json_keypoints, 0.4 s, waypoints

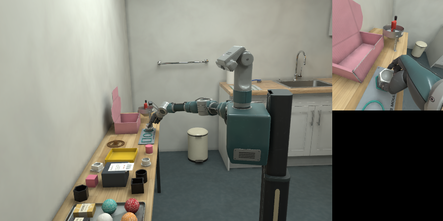R 666 -672 871, 55 11 -83, 21 -98 1, 25, tips 15 19 125, 15 72 125, 6 45 63, -10 43 56, -22 42 51. Base. Camera 109 1133 1501, 22 -94 -27, -97 -22 -4
{"arm": {"points": [600.5, -684.6, 970.5, 661.7, -650.1, 870.7, 670.9, -693.8, 871.3], "thumb": [15.4, 19.0, 124.5], "index": [15.2, 72.3, 125.5], "middle": [6.1, 44.8, 62.8], "ring": [-10.0, 42.9, 56.0], "little": [-22.0, 41.9, 50.8]}, "base": [0.0, 0.0, 0.000]}

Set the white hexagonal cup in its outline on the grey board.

{"arm": {"points": [607.2, -682.1, 964.4, 669.8, -655.2, 864.5, 675.9, -684.2, 864.9], "thumb": [16.5, 36.9, 120.7], "index": [16.8, 54.7, 121.3], "middle": [6.1, 44.9, 62.7], "ring": [-10.3, 42.3, 56.2], "little": [-21.6, 41.9, 50.7]}, "base": [0.0, 0.1, 0.000]}
